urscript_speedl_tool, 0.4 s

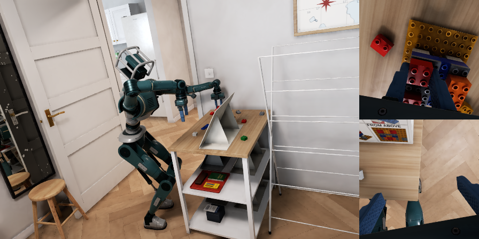R -57 534 1583, 0 100 0, -20 0 -98, 110. L 229 698 2183, 0 100 0, 92 0 -39, 30. Base. Camera 1531, -6 33 94, 99 17 0

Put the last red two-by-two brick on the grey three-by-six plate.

speedl(in_tool([0.000, 0.000, 0.000, 0.00, 0.00, 0.00]), a=5) # right
rq_move(0) # right
speedl(in_tool([0.000, 0.000, -0.001, 0.00, 0.01, 0.00]), a=5) # left
rq_move(162) # left
set_base([0.000, 0.000, 0.000])
